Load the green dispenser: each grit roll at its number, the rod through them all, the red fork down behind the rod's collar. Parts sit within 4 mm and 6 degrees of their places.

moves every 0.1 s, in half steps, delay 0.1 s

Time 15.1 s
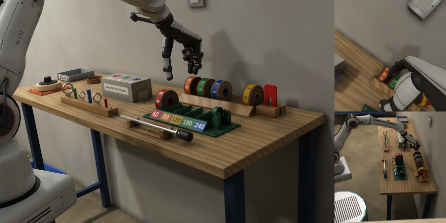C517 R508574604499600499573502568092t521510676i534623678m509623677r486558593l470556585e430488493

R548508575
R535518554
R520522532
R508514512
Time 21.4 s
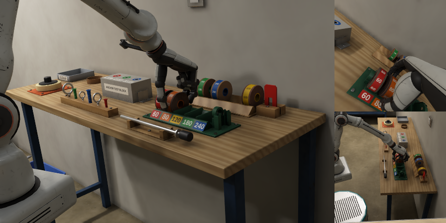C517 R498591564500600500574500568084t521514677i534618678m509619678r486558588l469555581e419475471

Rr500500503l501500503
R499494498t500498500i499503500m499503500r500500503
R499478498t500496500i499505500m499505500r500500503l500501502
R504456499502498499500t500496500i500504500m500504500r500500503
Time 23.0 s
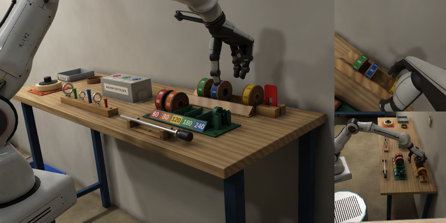C517 R548574565498600500573501569092t521510677i534623678m509623678r486557594l469555585e447492480

R568518498
R539522499
R516514499
hold
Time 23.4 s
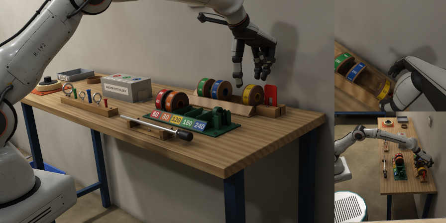C517 R561578565499600500573501569092t521510677i534623678m509623678r486557594l469555585e455500483

R498498501
hold
R498502499
R496514501
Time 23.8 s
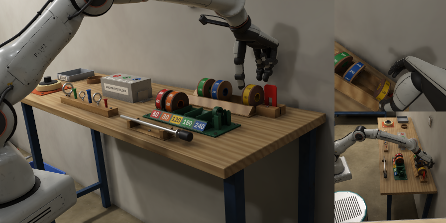C517 R561578565500600501573500568092t521510677i534623678m509623678r486557594l469555585e455500483

R497528503499500498500t500503500i500497500m500497500
R497538503t500504500i500498500m500498500r500500499
R499542502t501511500i499494500m500495499r500501497l501501497
R498538501t500501500i500498500m500499500r499500500l501500500
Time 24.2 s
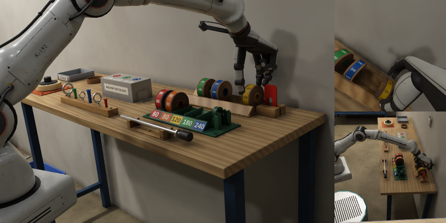C517 R561585566500600500573500568086t521513677i534621678m509621678r486557593l469555584e456501484

R498532499r500500501
R499516498i500502500
Ri500501500
hold
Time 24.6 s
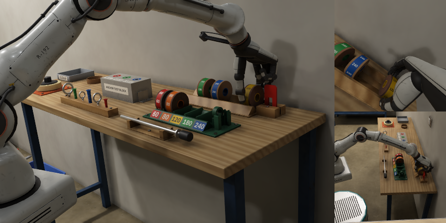C517 R561591566500600500573500568085t521514677i534619678m509620678r486557594l470555584e456502484

R498496499t500502500i500497500m500497500
Rt500508500i500491500m500491500
Rt500502500i500499500m500499500
Rt500511499i500496500m500496499r500500498l500501498
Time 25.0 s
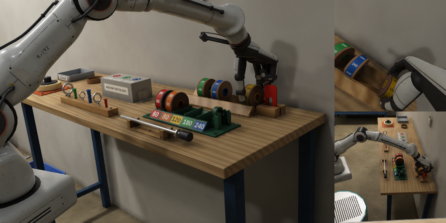C517 R561591566500600500573500568078t521517677i534616678m509616678r486557594l470555584e456502484

Rt501521497i499491499m500492498r500500496l501500496
Rt502528496i499486499m499487497r500500496l501501496
R498494499r500500496l501501496
R498476499t502529495i499483498m499484497r500500496l501501496
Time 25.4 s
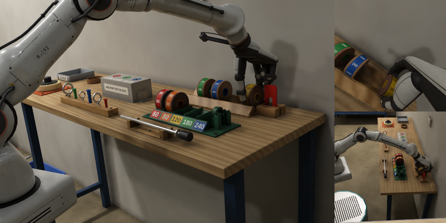C517 R561590566500600500573500568073t521521676i534615678m509615677r486557588l470557579e456502484

R498454499r500500496
R489428497i499484498r499501496l500501497
R477414494498500501500m500486497r499501496l500501497
R453416491
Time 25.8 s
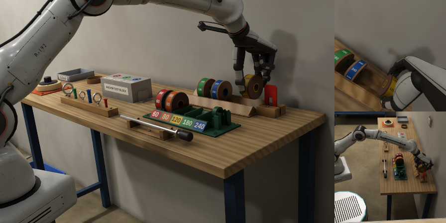C517 R558575566501600500573499568073t521520676i534614678m509614677r486558583l470558575e453498482

R431432487r500501497l500501497
R413458482
R404478481
R400492480r499502498l500501499
